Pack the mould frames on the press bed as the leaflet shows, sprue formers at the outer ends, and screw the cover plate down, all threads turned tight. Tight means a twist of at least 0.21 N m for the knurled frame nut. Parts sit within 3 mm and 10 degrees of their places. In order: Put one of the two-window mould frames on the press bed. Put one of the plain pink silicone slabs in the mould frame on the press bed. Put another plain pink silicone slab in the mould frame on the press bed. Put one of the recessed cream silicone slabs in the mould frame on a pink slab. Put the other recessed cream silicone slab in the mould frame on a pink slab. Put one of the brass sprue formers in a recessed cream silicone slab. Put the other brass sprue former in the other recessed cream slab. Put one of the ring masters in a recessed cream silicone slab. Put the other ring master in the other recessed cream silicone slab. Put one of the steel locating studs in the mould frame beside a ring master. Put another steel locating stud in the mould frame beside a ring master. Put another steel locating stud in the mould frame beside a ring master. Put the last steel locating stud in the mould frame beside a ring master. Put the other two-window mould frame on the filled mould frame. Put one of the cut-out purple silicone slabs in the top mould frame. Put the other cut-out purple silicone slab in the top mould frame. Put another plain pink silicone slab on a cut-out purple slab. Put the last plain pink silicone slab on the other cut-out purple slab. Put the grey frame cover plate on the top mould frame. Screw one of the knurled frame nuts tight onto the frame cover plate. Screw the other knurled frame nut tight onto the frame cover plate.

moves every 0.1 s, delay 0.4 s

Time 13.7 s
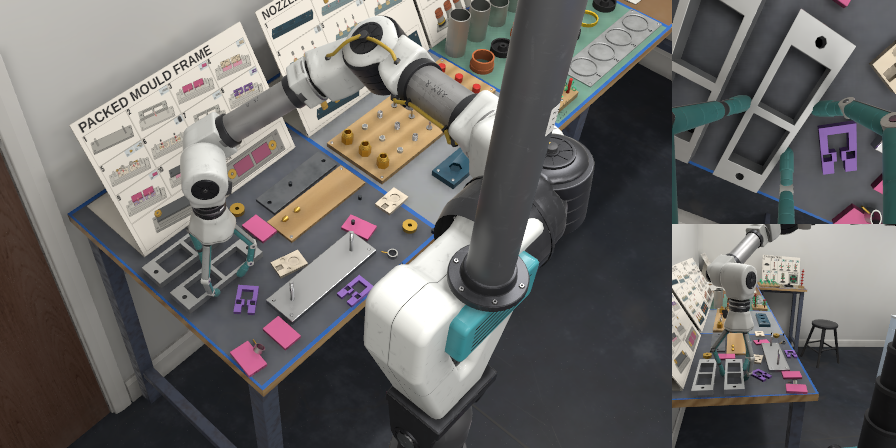C551 R446841496500600500572500431063t500457699i529520699m471520699e520721514

R516452499i495486498m505487498
R530454499500500499500
R543463498i496487498m504487498
R553476498e542476519
R558488498i497486498m503486498
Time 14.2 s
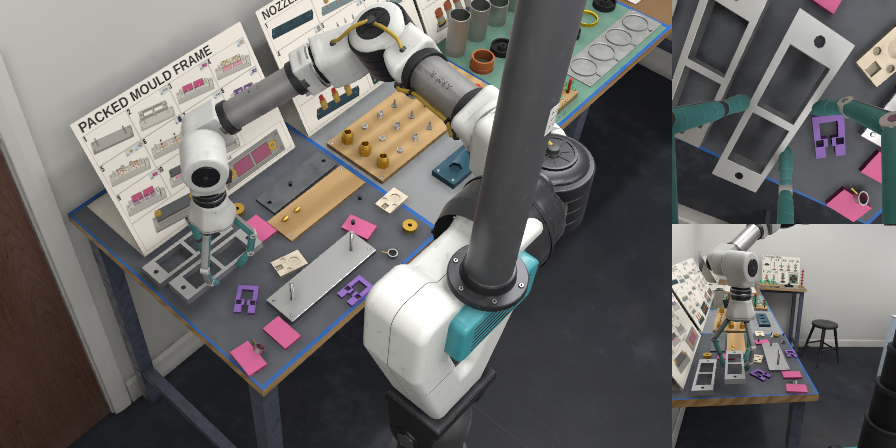C551 R447833496500600500572500431063t500456699i529519699m471519699e522715516

R560494497
R561498497
R560499497i487492497m512492497
R559501497e553504509
R552502497e552510507
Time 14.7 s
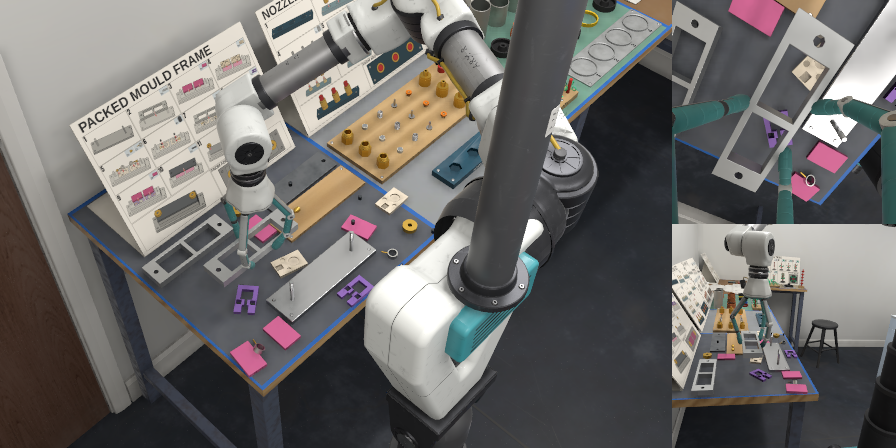C551 R468819496500600500572500431064t500455700i530519699m470519699e537703524

R542506498i494488497m508488497
R527507498
R513504498i496487498m506487498
R504501498
R501499498
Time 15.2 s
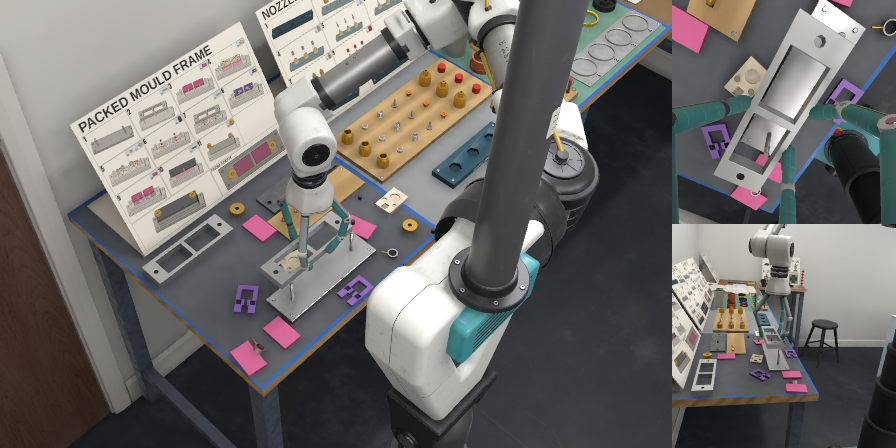C551 R492820495500600500572500431059t500457699i525520698m474521698e560702529

Rm504486498
hold
hold
R499499498501501500500i497488498
R499500497
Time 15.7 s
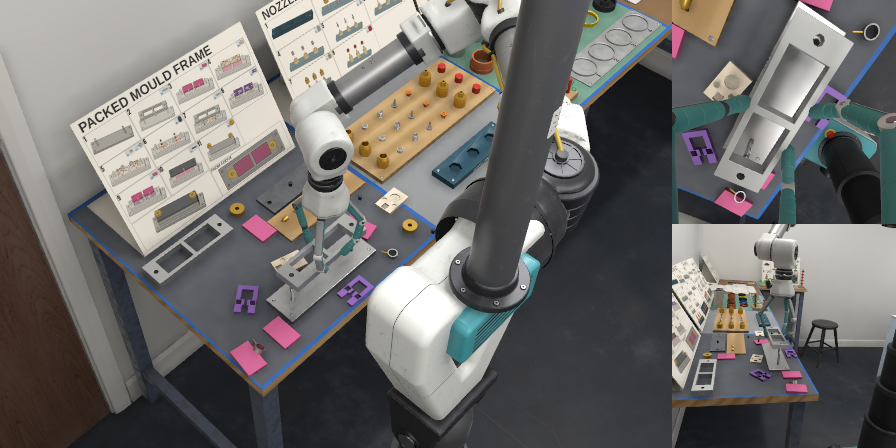C551 R498822495500600500572500431059t500456699i526519698m475520698e566704529

R499502497501501500500
R500504497i498488499m503486498
R500506498
R500507499
R500508499
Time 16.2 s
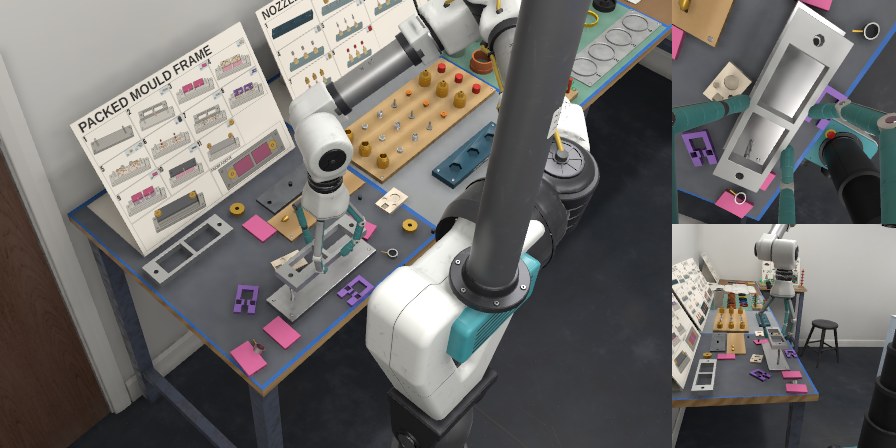C551 R497822495500600500572500430059t500456699i525519698m474519698e565705529

R500511500
R500512500i499488499m501486499
R500510500
R500507500
R500505501i500487499m500486499
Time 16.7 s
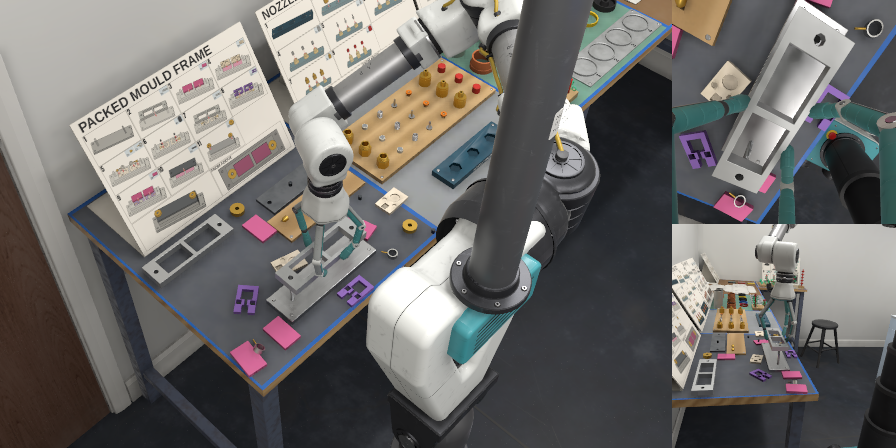C551 R497824495500600501571501430059t500456699i526519698m474519698e564706529

R499501500
R499498498
hold
R500498497
R501498498
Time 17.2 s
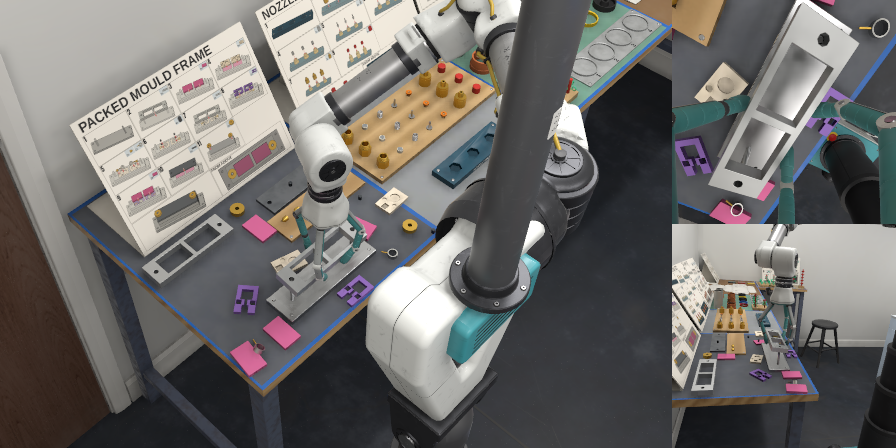C551 R497828495501600501572500430058t500456699i526518699m475519698e563708529

hold
R501499500
hold
R500500500i491492497m508492497
R499500499
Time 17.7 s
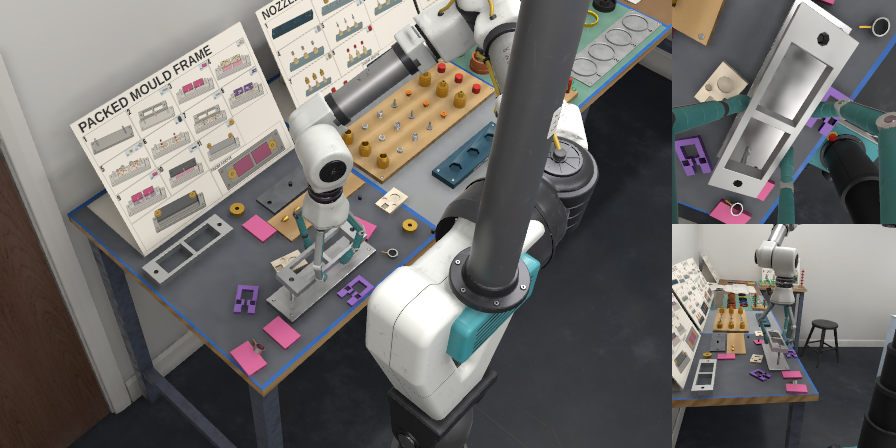C551 R498828495500600501571500430058t500456699i526518699m475518698e563708529

R499500498
Rt500516498i494490498m506490498
Rt500515498i495492498m505492499
Rt500514498i496493499m503492499
Rt500513498i497493499m503493499
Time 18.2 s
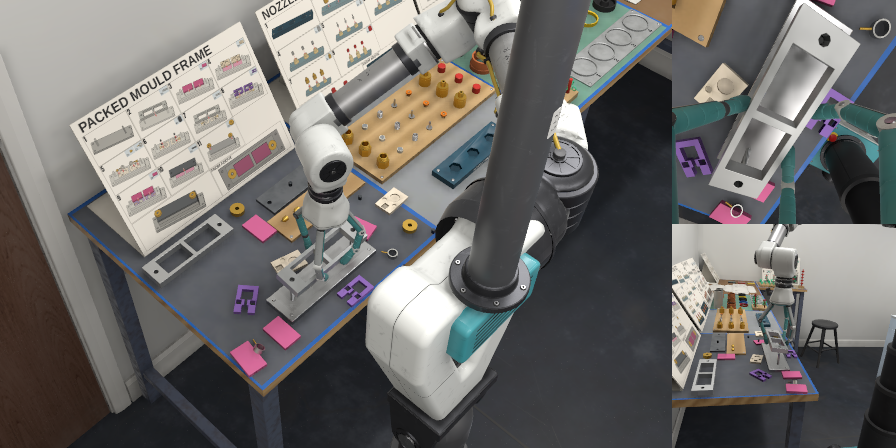C551 R497829495500600501571500430057t500457699i525519698m476520698e563708529

Ri498493499m502493499
R500500499t500512499
R500502499i498494499
R500506498i497493499m503493499
R500508498
R501511498
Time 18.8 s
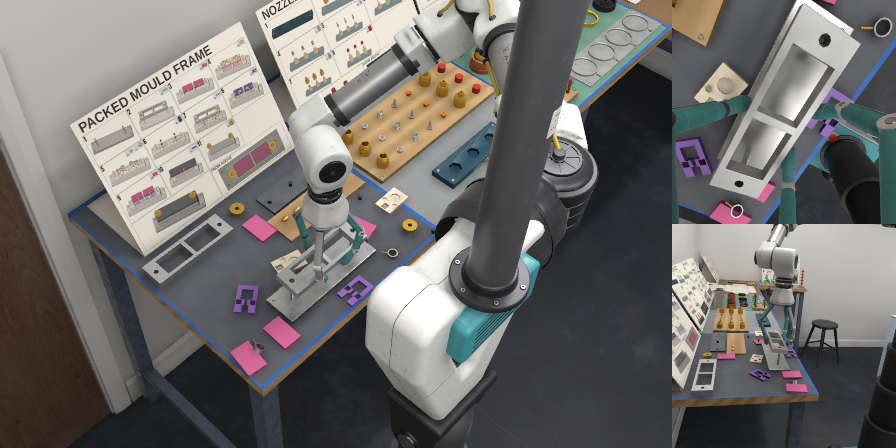C551 R497829495500600501571500430058t500457699i525520698m475520698e563708529

R501513498
R501515499e496506499
R500514498t500508499i503497500m497497500
R500509498t500505499i505499500m494499500
R500506498t500504500i507500501m493500501
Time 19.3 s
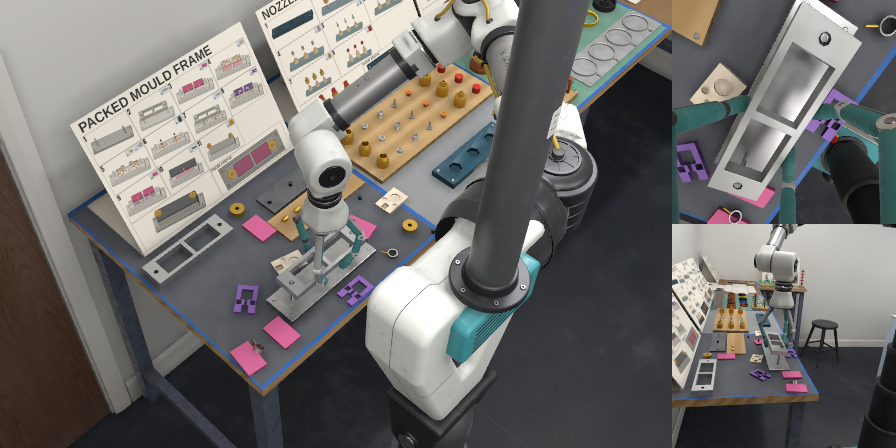C551 R497832495501600501571500430055t500458700i524519698m476519698e562710529

Rt500503500i506500501m493500501
Rt500505499i502499500m498499500
Rt500509499i495496499m505496499
Rt500514497i489492497m512492497
Rt500515497i488492497m512492497
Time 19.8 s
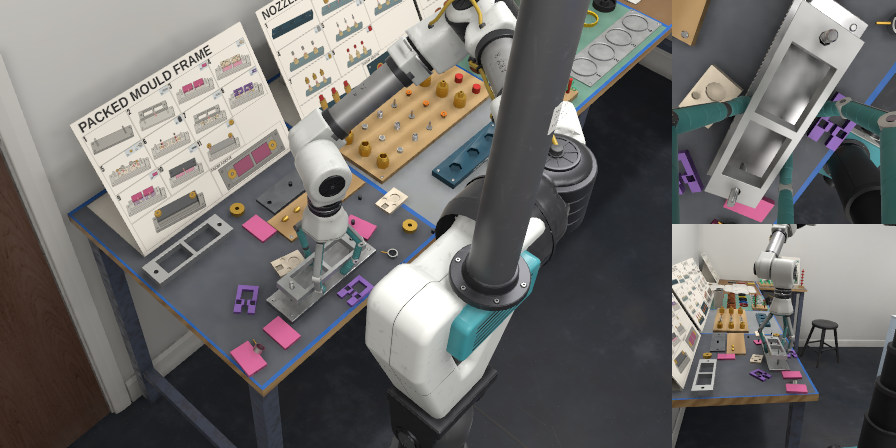C551 R497837495501600501571500430059t500459699i528518698m472518698e560712528

Rt500513498i492493498m508493498
Rt500507499i501497500m499498500
Rt500496500i512503501m487504502
Rt500490501i519507502m480508503
Rt500489501i519508502m481508502
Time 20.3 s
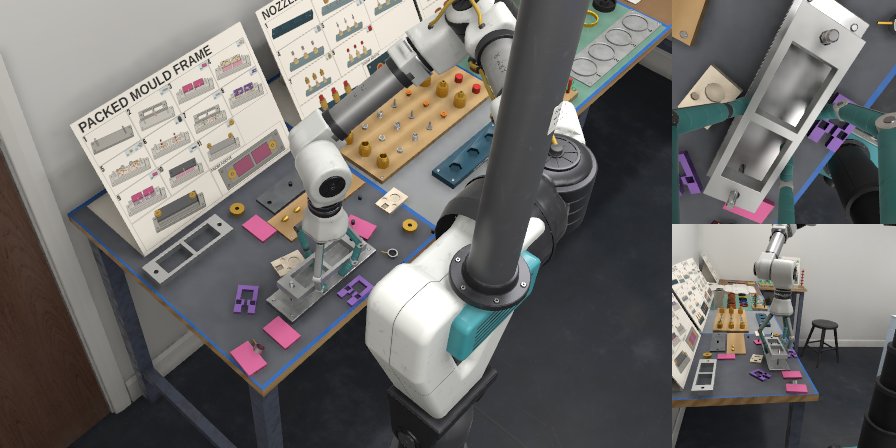C551 R497838495501600501571500430051t500461699i524517698m477516697e560713528

Rt500492500m490505500
R500499499t500498500i503502500
Rm500500499
hold
R500497499t500501500
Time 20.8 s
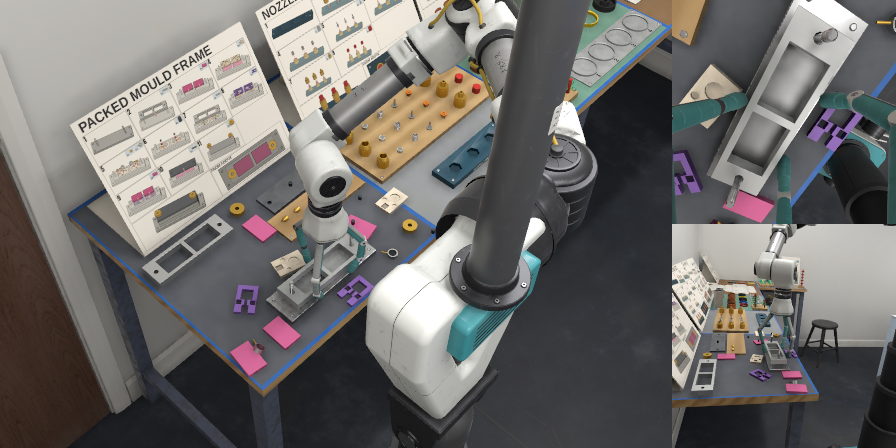C551 R497838495500600501571500430086t500450700i543525700m457524700e560713528

R500495499
R500491498m500500501
R500489498
R500491498
hold
hold
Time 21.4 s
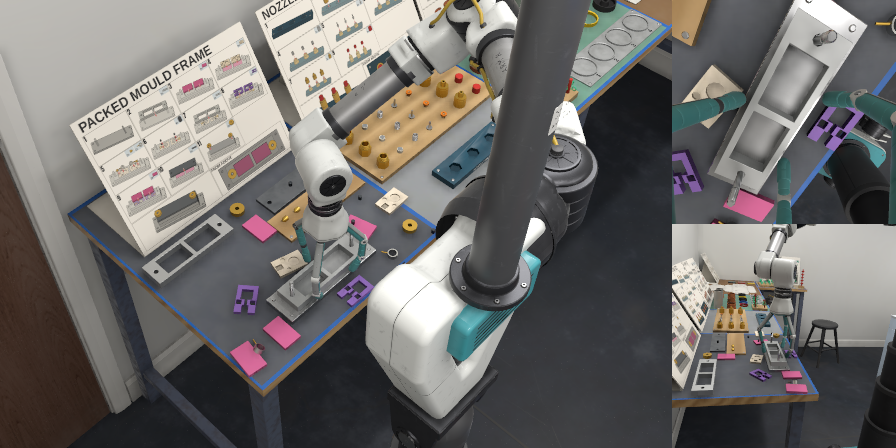C551 R497837495500600501571500430088t500449700i544526700m457525699e560712528

hold
R492494488t500503500i498498500m502499500
R482489476t500508500i493496500m507496500
R469489460t500512500i490494500m510494500
R461493449500501500500t500512500i490494500m511494500e447505490
R458499443t500502499i497499499m503499499e439509485
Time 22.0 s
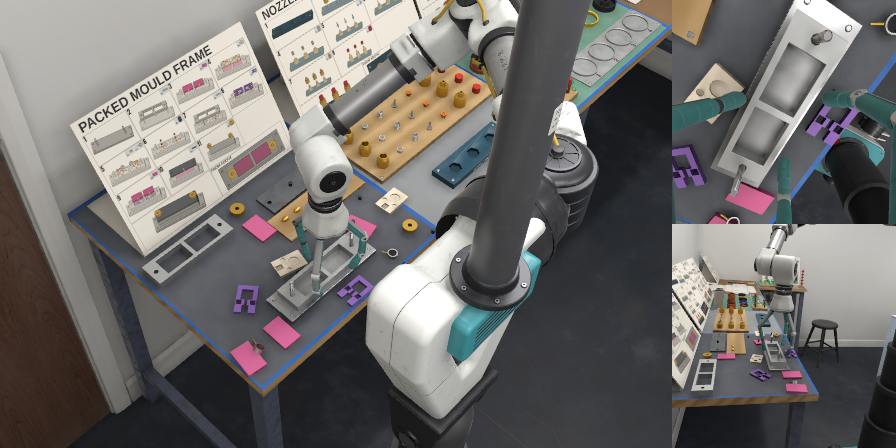C551 R497835495500600501571500430088t500450700i544526700m456525700e561711529

R459504444t500507498i491495498m509495498e440513481
R467512455t500503500i496498500m503498500e455518483
R478516468499500501500t500504500i496497500m504497500e470518486
R489514483t500500501i501500501m499500501
hold
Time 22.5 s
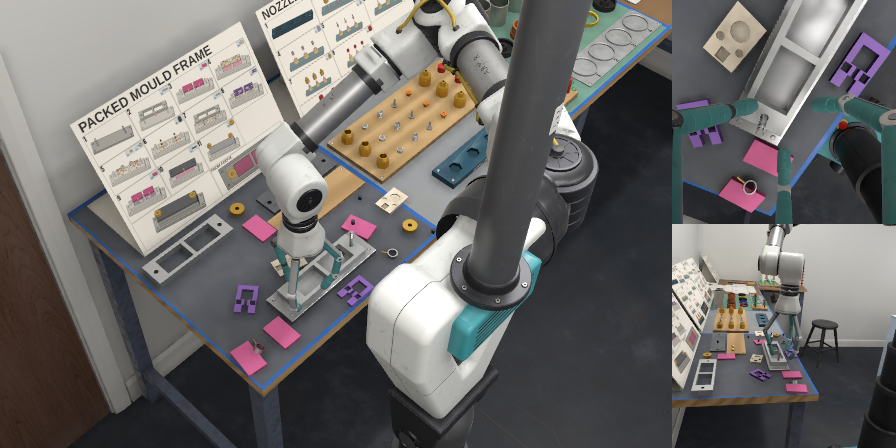C551 R485832479500600501571500430061t500463700i533519700m468519700e543712525

Rm499501500
hold
hold
R500503499
R501508499
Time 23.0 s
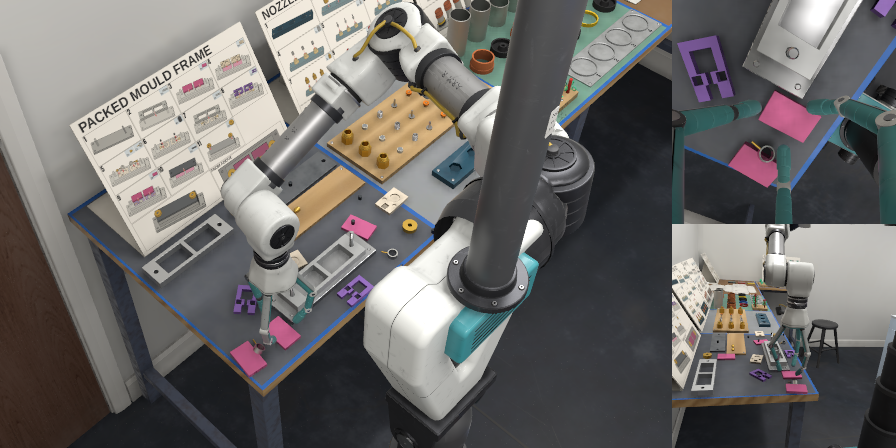C551 R475837466500600500571500429053t500467699i529517699m471516700e529718520

R501511499
R500511499
R500508499
R500506499
R500503499
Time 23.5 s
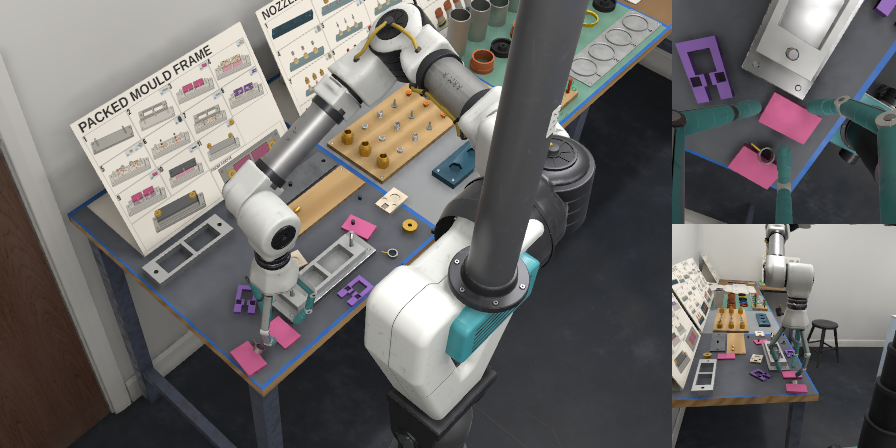C551 R476838467500600500571500429054t500467699i529517700m471517699e529719520

hold
R500501499
hold
hold
Rt500505500i495497500m504497500
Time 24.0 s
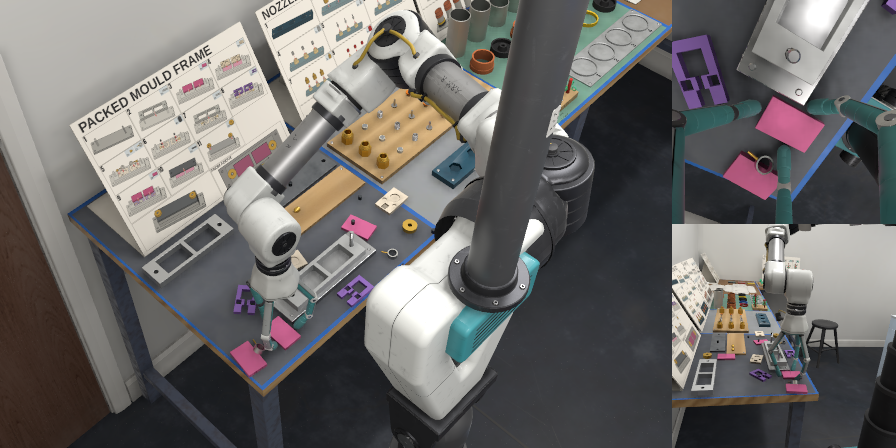C551 R476842467500600500571500429054t500467699i529517699m471517699e529721519

Rt500511500i491495500m509495500
Rt500512500i490494500m510494500
Rt500511500i495497500m505497500
Rt500501499i495498499m505497499
Rt500500498i491496497m510495497
R500501499i490497497m510496497
R500499499t500503499i492496498m508496498
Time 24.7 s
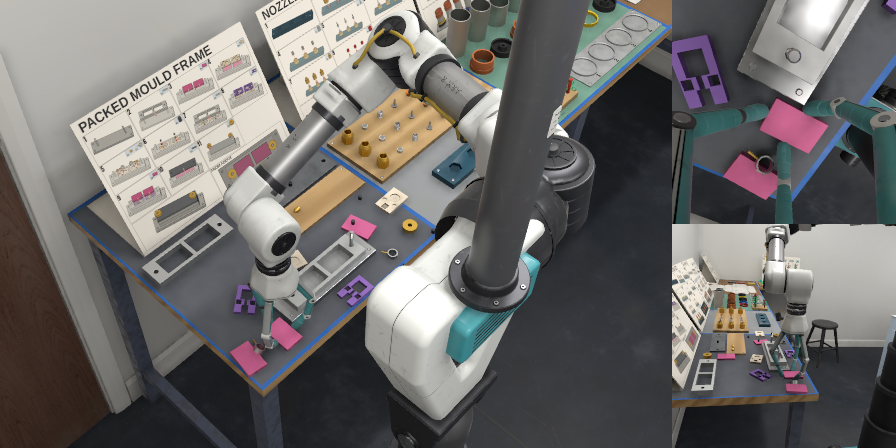C551 R476842467500600500571500429042t500475700i525514700m475514700e529721519

R500496499m507497498
R500493499
R500485499i492498498
R501474500501499500500m508498498
R504465504501491500500
R508460509502477502500e516467510
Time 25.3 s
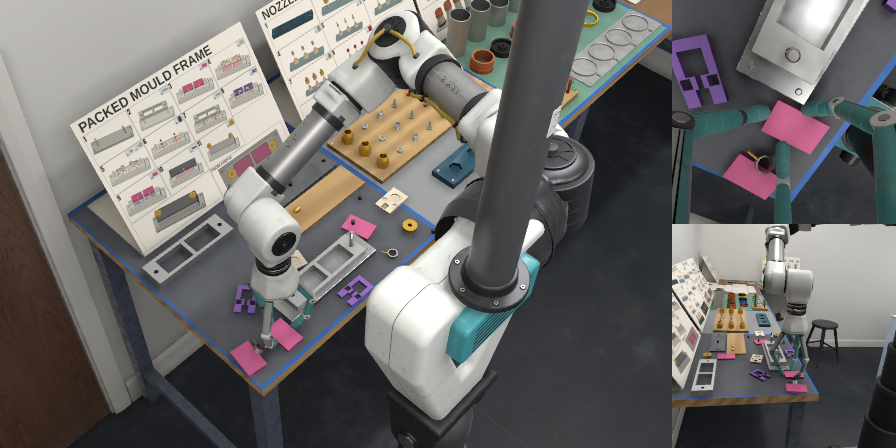C551 R476842467500600500571500429038t500477698i525512699m476512699e529721519

R514462516502465503500e526464513
R518468524503458505500e537465515
R523477530502457505500
R525486534502456505500
R527493536501456505500e565494514
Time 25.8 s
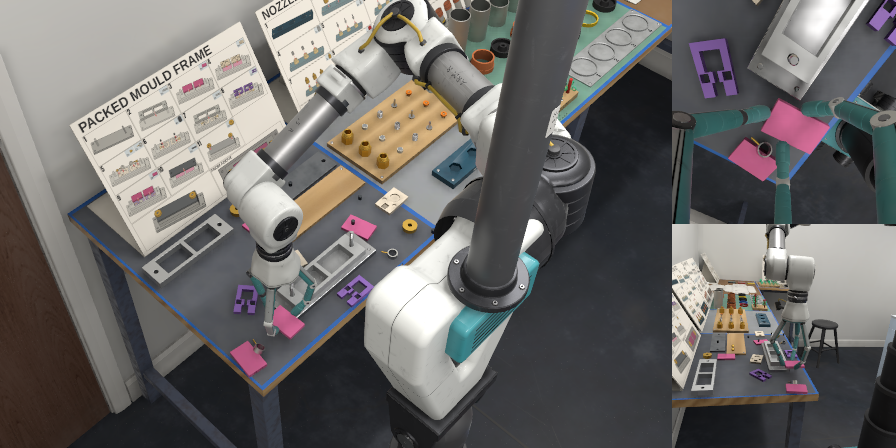C551 R476833468499600501575501433038t500478698i524513699m476512699e532714521

R527497537500456505500e572503511
R527500538499456505500e574507507
R527502538498456505500e574513502
R525507537498456505500
R523513535497457505500
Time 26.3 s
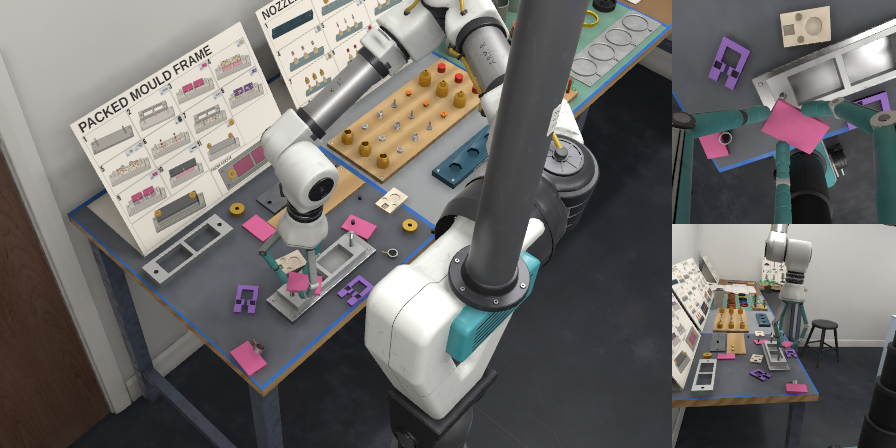C551 R485822481490600501599510496038t500478698i524513699m476512699e552703527

R518519528497465504500
R512524519498478503500
R506522509500489502500
Rm508498498
R501504500
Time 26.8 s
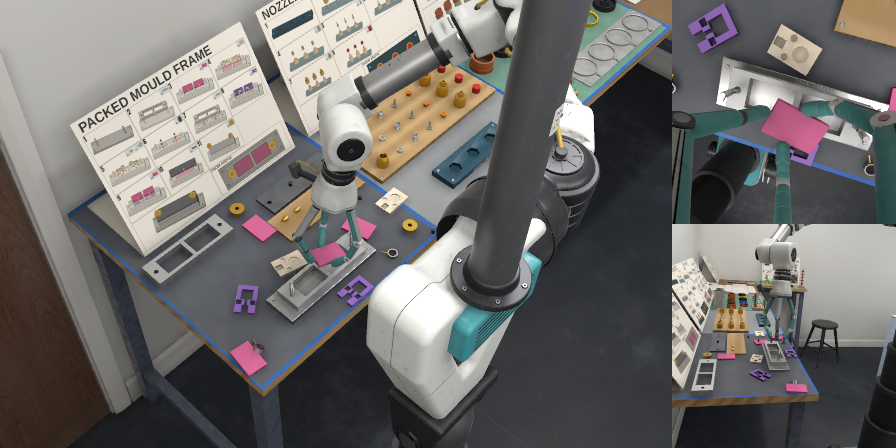C551 R497824497486598489581518556038t500478698i524513699m476512699e579708528

R501500498
hold
R500499498
hold
hold
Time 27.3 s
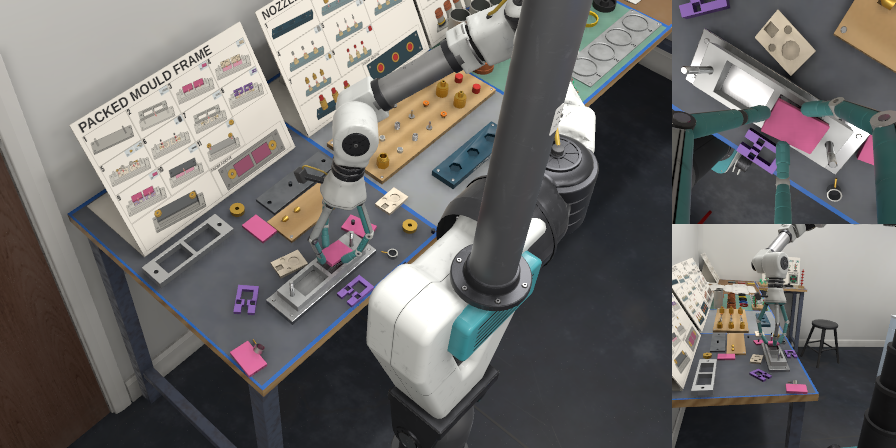C551 R500832502486598485568521571038t500478698i524513699m476512699e583712528

R499499498
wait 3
R500499498501500499500
R499499497
R499499497502501498500
R499500497502501498500
R499502497
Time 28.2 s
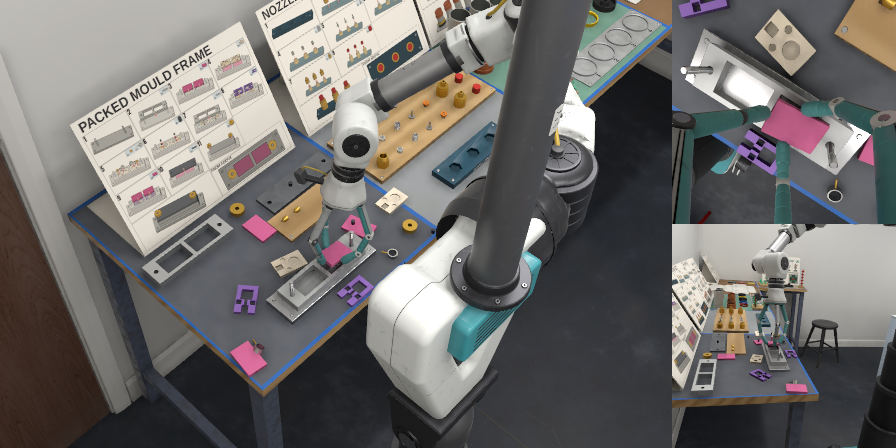C551 R500832502486598485568521571038t500478698i524513699m476512699e583712528

R500503498
R500504498
R501503499
R501502499
R501501500m509499498
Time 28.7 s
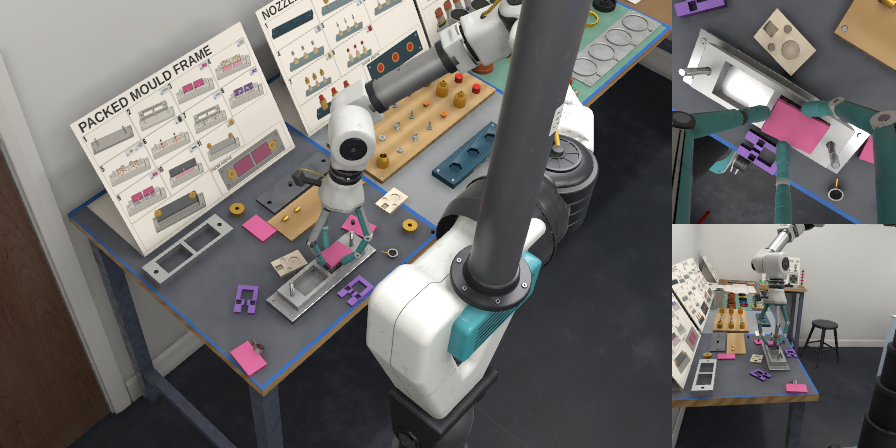C551 R499832502488598487568518571038t500478698i524513699m476512699e580712528

hold
Rm508498498
Ri491498498
hold
hold
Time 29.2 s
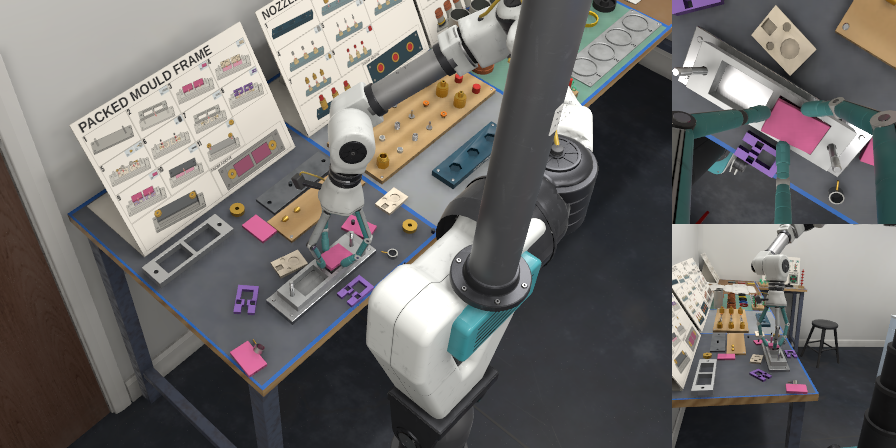C551 R499834502488598487569518571038t500478698i524513699m476512699e580713528

Rt500501500i496499499m504499499
Rt500499500i500499500m501500500
Ri501500500m499501500
Rt500498500i501501500m499501500
Rt500498500i502502500m498502500
Rt500497500i502502500m498502500
Rt500493500i505504500m495504500
Rt500493501i505504501m495504501
Rt500495501i505504501m495504501
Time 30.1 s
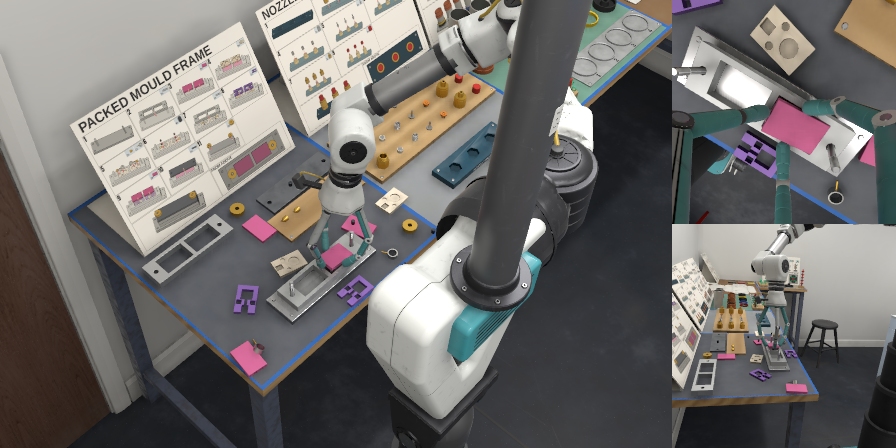C551 R500834502488598488569517571042t500476698i526513699m475513699e580713528

Ri501502501
R501498499t500499500i498499500m496503501
R501496499i497498500
R501493498
R500490498m502499500
R500490498m503498499
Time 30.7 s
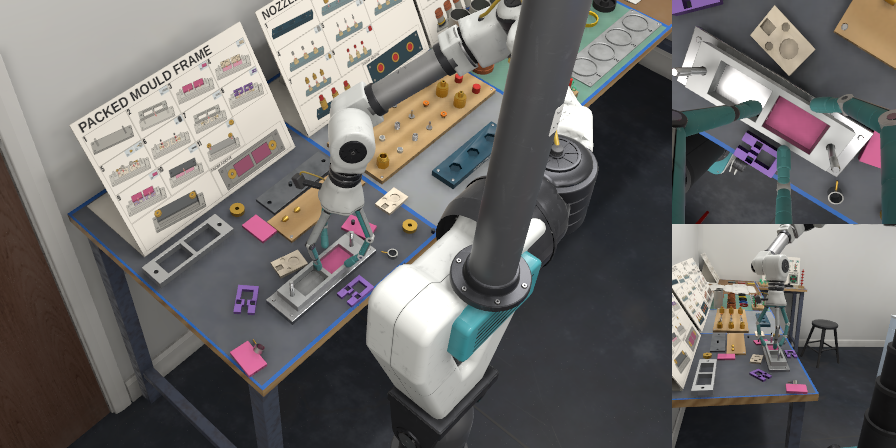C551 R500834502488598488569517571056t500468699i532519700m471517699e580713528

hold
Rm502499500
R499498499
hold
hold
